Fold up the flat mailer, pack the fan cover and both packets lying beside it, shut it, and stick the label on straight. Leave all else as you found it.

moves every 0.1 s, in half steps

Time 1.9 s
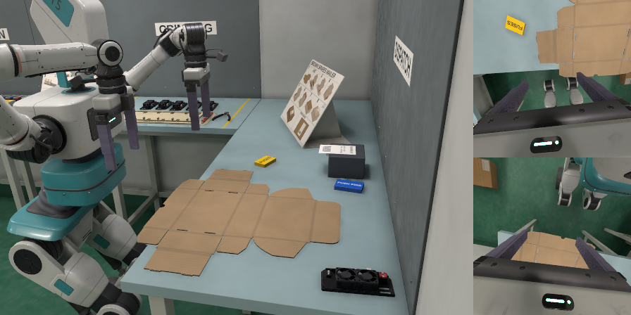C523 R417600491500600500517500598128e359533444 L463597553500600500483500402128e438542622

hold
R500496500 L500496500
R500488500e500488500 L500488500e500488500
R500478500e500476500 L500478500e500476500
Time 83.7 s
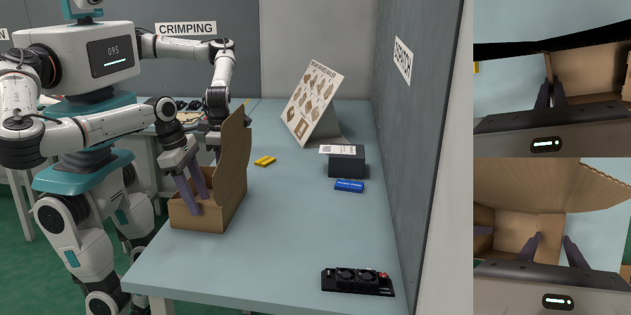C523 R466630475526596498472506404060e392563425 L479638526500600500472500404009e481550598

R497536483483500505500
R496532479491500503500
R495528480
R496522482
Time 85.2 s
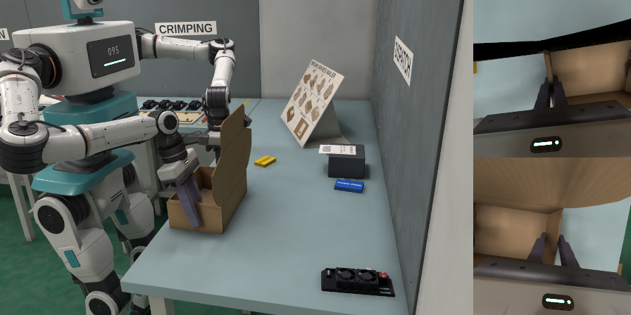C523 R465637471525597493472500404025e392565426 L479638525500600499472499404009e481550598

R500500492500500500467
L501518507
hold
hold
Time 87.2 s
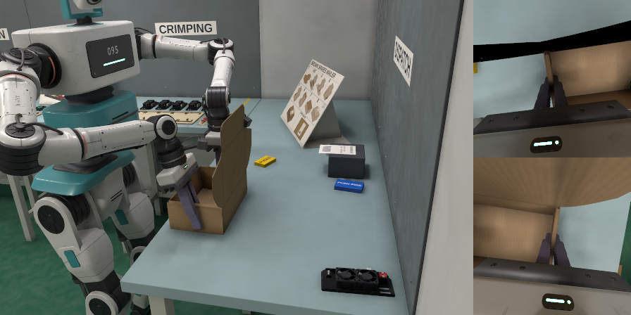C523 R465640469527596492472500404009e391566425 L479638525500600499472499404009e481550597

R494540491
hold
hold
hold
R510516493e508498503 L511506500
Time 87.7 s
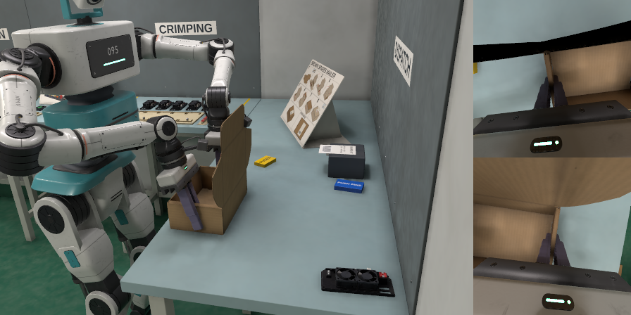C523 R465640469527596492472500404008e391567425 L479638525500600499472499404009e481550597

R524502493e520492506 L524498493
R538498491 L537496489
R538498491 L538498491
R540500489 L540500489
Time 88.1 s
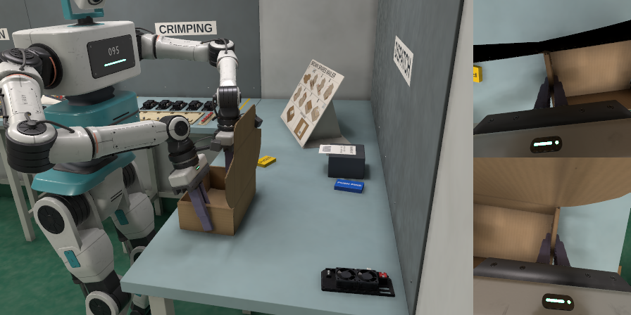C523 R473640467525597493472500404008e395566427 L486638523499600500472500404009e481550595

R543500489 L544500488
R543500489 L543500489
R538500491 L540502489
R534502492 L533504490
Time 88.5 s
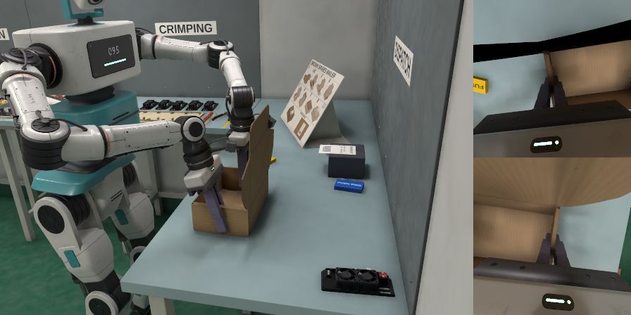C523 R482640464525597492472500404008e401566430 L495638520499600500472500404009e480551592

R527504493 L527504493
R516504496 L516504496
hold
hold
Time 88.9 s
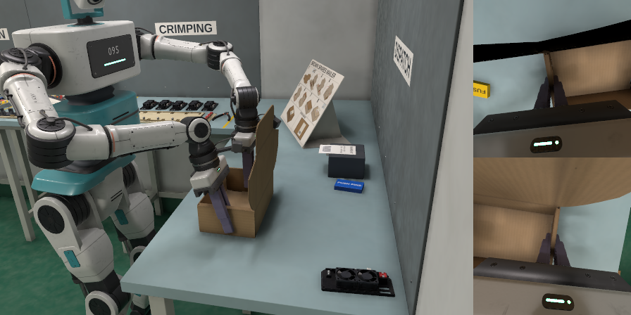C523 R485640463526596492472500404008e403566431 L498638520500600500472500404009e480551590

hold
R499504501503502503540
R499504501503502503540
R499504501500502503540
R499504501500500503540
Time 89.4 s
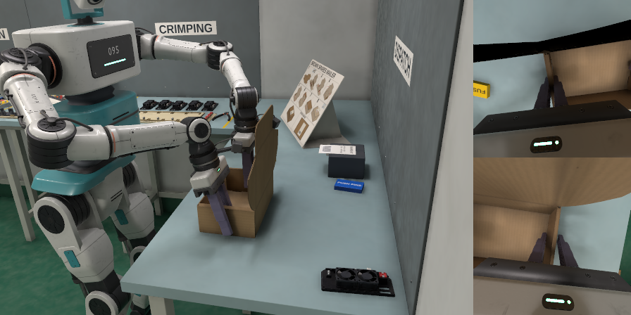C523 R485641464525596492472499404040e403566432 L498638520500600500472500404009e480551590

R500500500501500501531
hold
hold
hold
R494490497499494504500 L500504500
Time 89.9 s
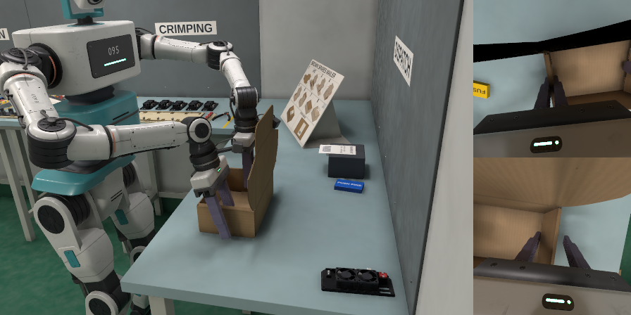C523 R485640464525597493472500404060e403566432 L498638520500600499472499404009e480551590

R483468494494480508500 L500510500
R482456493483464514500 L500512500
R490460496470450515500 L500516500
R500466503456440515500 L501518501
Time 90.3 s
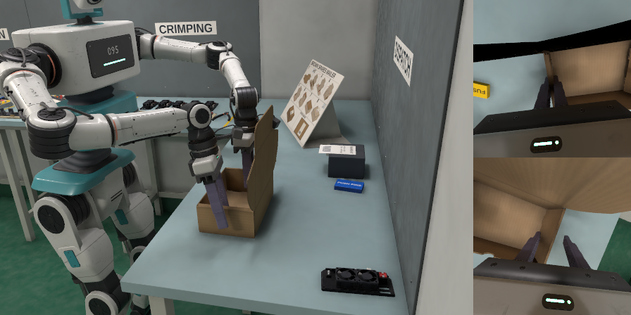C523 R482632463519597486497486401060e406560432 L498638519500600500472500404009e480552590

R506466509446438511500
R507472513449438505500
R507486513462438504500
R508498511469436502500e504480499
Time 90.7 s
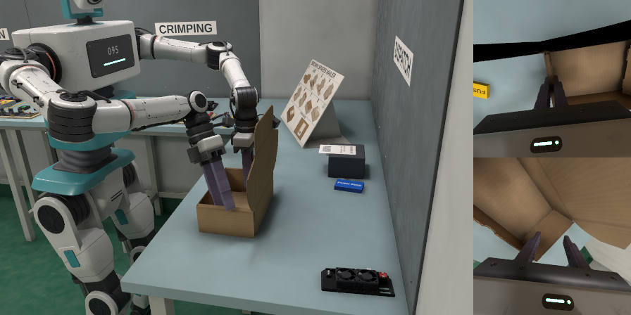C523 R483626466528588463543454422060e414555436 L498638519500600500472500404009e480552590

R514506509470436501500
R520512503472446500500
R520514497476464496500
R516510493483478494500
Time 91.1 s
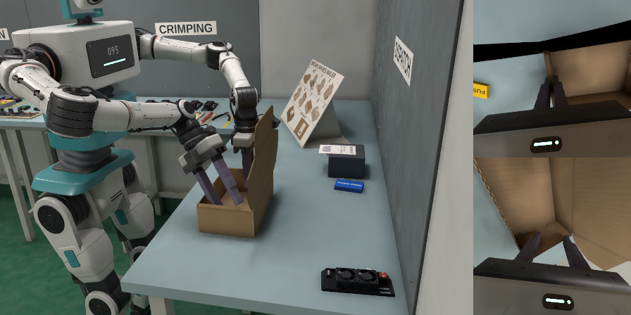C523 R486627467545579459567439457060e414553436 L498638519500600499472500404009e480552590

R506508492493484499500
R500508492499486501500
R500506492501488501500
R499508490501492501500
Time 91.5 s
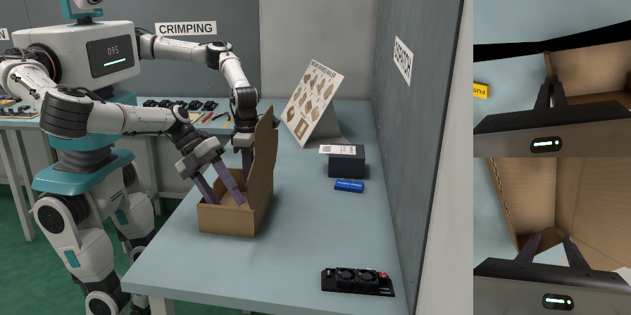C523 R487628467551577462571438467060e412553434 L498638519500600499472500404009e480552590

R499512490501496501500
R497514489501498501500
R497514489500498503500
R497518486500498503500
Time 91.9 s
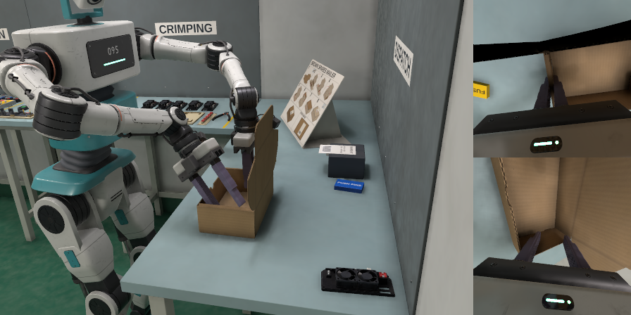C523 R486628467553577465572437470060e410552432 L498638519500600499472499404009e480552590

R497520486 L500518503
R497524486
R496526484499506504500
R496530484500506506500
